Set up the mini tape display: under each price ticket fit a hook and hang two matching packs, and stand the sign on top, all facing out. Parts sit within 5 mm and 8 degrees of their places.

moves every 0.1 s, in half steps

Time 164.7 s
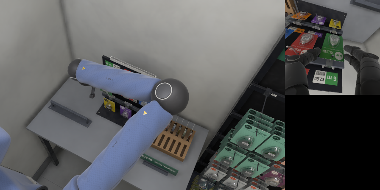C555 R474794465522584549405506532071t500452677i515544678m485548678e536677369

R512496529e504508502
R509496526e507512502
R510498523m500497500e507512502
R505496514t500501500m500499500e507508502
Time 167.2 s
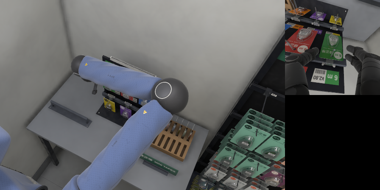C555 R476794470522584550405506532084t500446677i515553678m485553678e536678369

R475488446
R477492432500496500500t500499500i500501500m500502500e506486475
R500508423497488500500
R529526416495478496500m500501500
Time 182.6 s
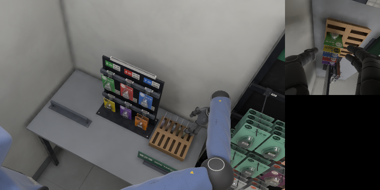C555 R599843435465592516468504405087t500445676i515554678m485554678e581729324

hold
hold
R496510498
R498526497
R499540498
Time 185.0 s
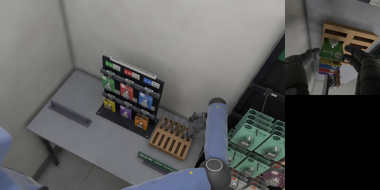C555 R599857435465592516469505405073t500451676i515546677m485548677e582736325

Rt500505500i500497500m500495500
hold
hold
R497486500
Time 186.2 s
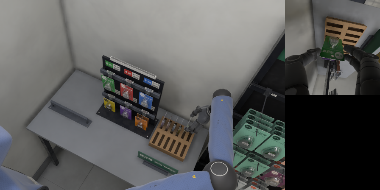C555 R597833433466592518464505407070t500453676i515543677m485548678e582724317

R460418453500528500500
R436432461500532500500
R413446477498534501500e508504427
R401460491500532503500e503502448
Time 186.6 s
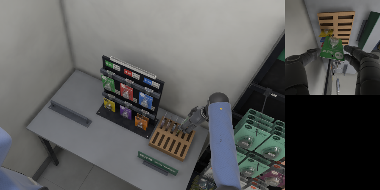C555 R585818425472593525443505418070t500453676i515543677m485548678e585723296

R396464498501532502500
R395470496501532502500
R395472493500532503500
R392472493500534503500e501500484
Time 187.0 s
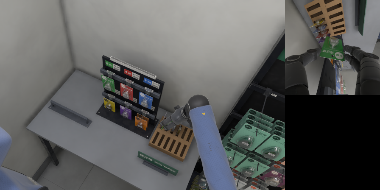C555 R562811424479592532424506435070t500453676i515543677m485548678e585724288

R394474494501534502500e498492494
R395474496501534502500e498490507
R394476499500532503500e497486522
R394474502501532502500e493478538
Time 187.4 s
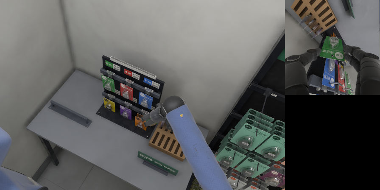C555 R540806424488592537410506457070t500453676i515543677m485548678e585720290

R395474506501534502500e489470553
R397474509501534502500e486464565
R395474513500532500500e479456583
R396474520498530501500e470448597
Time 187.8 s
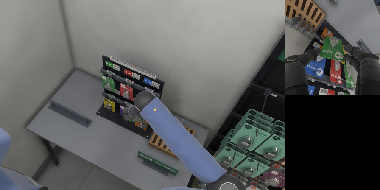C555 R517801426498592540402506482070t500453676i515543677m485548678e581711306

R400474527498530501500e462444606
R401470534500530500500e452442613
R403470537500530500500e442442616
R405470543501528502500e432444613
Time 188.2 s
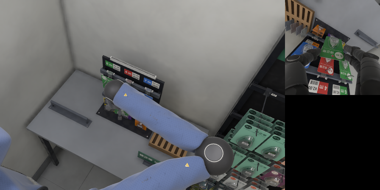C555 R496795434507592539400506505070t500453676i515543677m485548678e569697332

R409468548501526502500e426448608
R414468552502524499500e420452604
R416468555502524499500e413450597
R427474552500520500500e412438573
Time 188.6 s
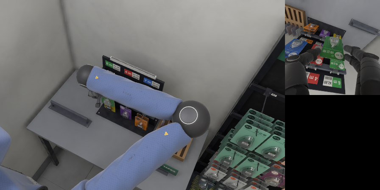C555 R477789445515592538403505524070t500453676i515543677m485548678e550684356

R441480549500516500500e410426547
R469492538503510500500e435444523
R492504529503504500500e472480513
R503506518
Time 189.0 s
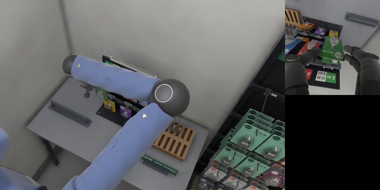C555 R469787454518591536406506532070t500453676i515543677m485548678e535671364

R503506510
hold
R496498501
hold
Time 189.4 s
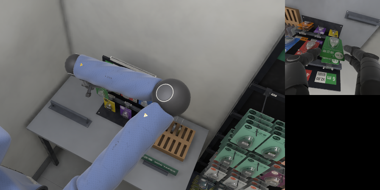C555 R470789456517591537405505532070t500453676i515543677m485548678e535672364

hold
hold
R497498500
hold
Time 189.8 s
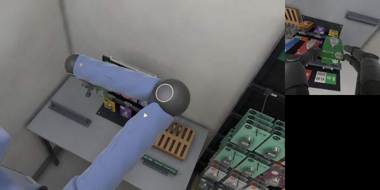C555 R470789456517591537405505532070t500453676i515543677m485548678e536672364

R498498501
R502502506498498501500
R504504509497496502500
R503502508498498501500
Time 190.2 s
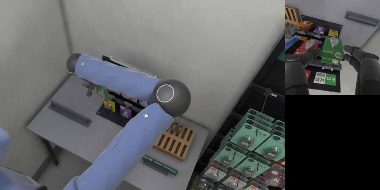C555 R470789457516592536405505531070t500453676i515543677m485548678e537674364

R501500504
R497500502
hold
hold
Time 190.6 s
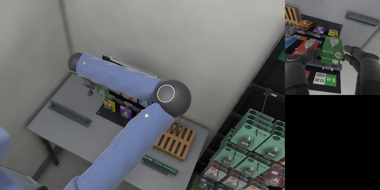C555 R471790458516592536405504530070t500453676i515543677m485548678e537674365

hold
R499502506498502501500
R501508512
R502510516498502501500
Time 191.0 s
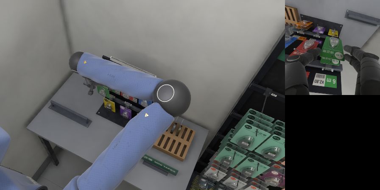C555 R471791460515593535405504531070t500453676i515543677m485548678e537675366

R505508516
R506506515
R505504514
R505504516
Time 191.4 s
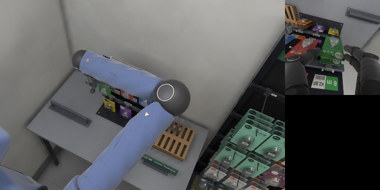C555 R473793464515593534405504532070t500453676i515543677m485548678e537678368

R507502520e501508504
R508500521e500506503
R506496518t500502499m500496499e502508503
R503496510t500501500m500499500e505508504
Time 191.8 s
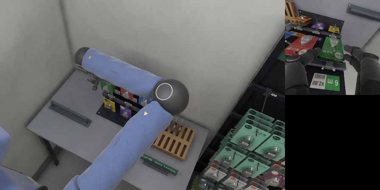C555 R475794468515593534405504532070t500453676i515543677m485548677e536678369

Rt500499501i500501501m500501501e506506501
Rt500498501i500503501m500502501
Rt500497501i500504501m500503500
Rt500496500i500505500m500504500
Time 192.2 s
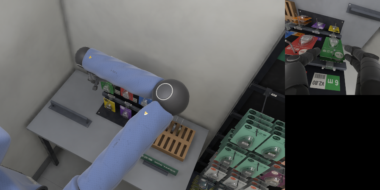C555 R475794468515593535405504532076t500450677i515546678m485550678e537679369

Rt500495500i500506500
Ri500505500
Ri500504500
hold
Rt500499500
hold
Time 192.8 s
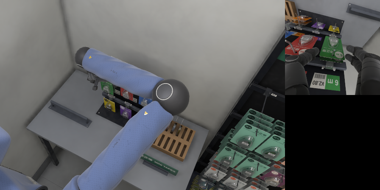C555 R475794468515593535405504532084t500446677i515552678m485553678e537679369

hold
R489494486
R484492469t500499500i500502500m500501500
R489494446502494499500
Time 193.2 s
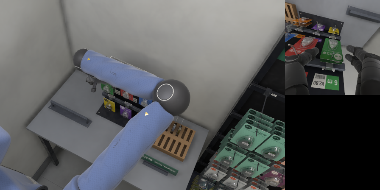C555 R474793464515592535405504531085t500445677i515553678m485553678e537678368

R501500427501488502500e542500449
R523510413501480502500
R544518412501474502500
R557526420501470502500
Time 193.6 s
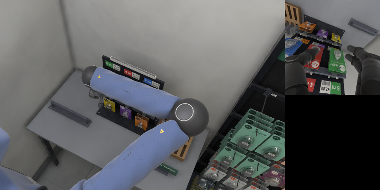C555 R481796445509592539401503515086t500445677i515554678m485554678e551680352

R563528428501468502500e589550389
R569528439501468502500e579542379
R572526446503468500500e576554374
R581530457503468500500e574574375
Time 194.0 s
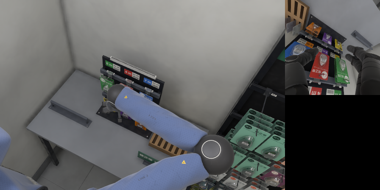C555 R497803433498591542401503490086t500445677i515554678m485554678e568690326

R589532466501466502500e568582374
R593532478501466502500e557582385
R598532487503466500500e543578401
R596532496504466499500e531566417
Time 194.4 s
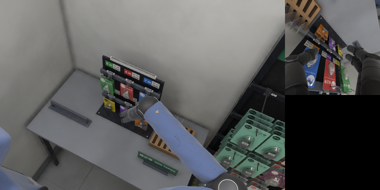C555 R519811428486590541406502465086t500445677i515554678m485554678e580707302

R594532500504468499500e521552434
R596530506503468500500e515544454
R598530512503468500500e513544470
R599532516504468499500
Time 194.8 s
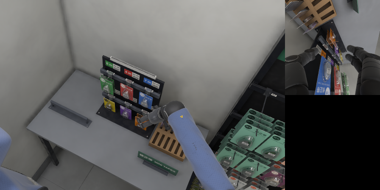C555 R538817429477589539416502445086t500445677i515554678m485554678e584717292

R598532517504468499500
R594530520504468499500e508536517
R594530522504468499500e507538530
R597532523504468499500e502522546
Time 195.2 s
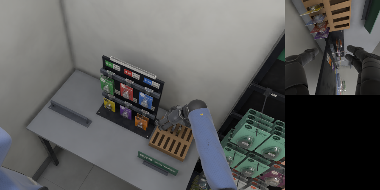C555 R563826434465587534435503424086t500445677i515554678m485554678e585724296

R594532522504468499500e495504561
R593532521504466499500e495516571
R589532519504466499500e492520583
R578534514503470498500e488512584
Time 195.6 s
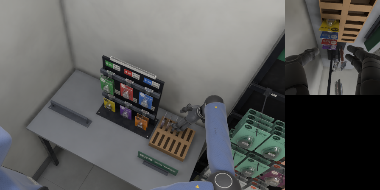C555 R583834438456586526457505410086t500445677i515554678m485554678e584726310

R564530512503474498500e487520582
R538530504502482499500e493530555
R513530500500492497500
R502520499
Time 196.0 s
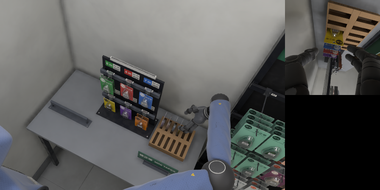C555 R591842439454586522467506406086t500445677i515554678m485554678e582730322

R497510500
hold
R496500501
hold
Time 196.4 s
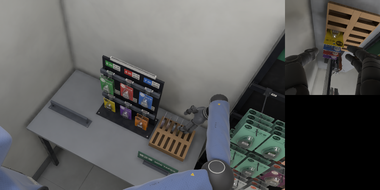C555 R591843439454586522467507406086t500445677i515554678m485554678e582731322

hold
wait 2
R498510497
R498524497
R499536498
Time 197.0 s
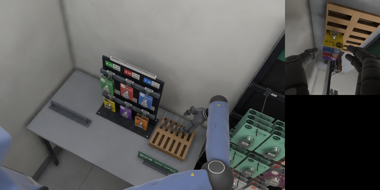C555 R591846439455586522467507406086t500445677i515554678m485554678e582733323

R499542498
R497538500
R496526501
R496516498
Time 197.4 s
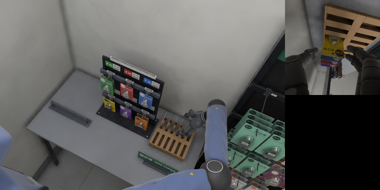C555 R591855439454586522467506406086t500445677i515554678m485554678e582737324

R496508498
hold
R497500500
hold
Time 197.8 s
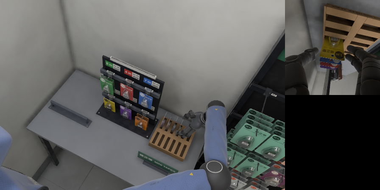C555 R591857439454586522467507406086t500445677i515554678m485554678e583738324

hold
hold
R499496498500498500500
R499498498t500504500i500496500m500496500
Rt500505500i500495500m500495500
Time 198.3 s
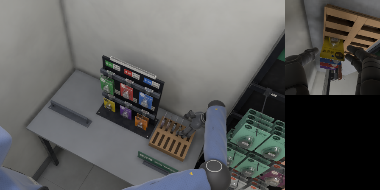C555 R591857439454586522468507406085t500446677i515553678m485553678e582738325

Rt500505500i500495500
Rt500505499i500495500m500495499
Rt500503498i500498499m500498499
Rt500503500i500497500m500497500
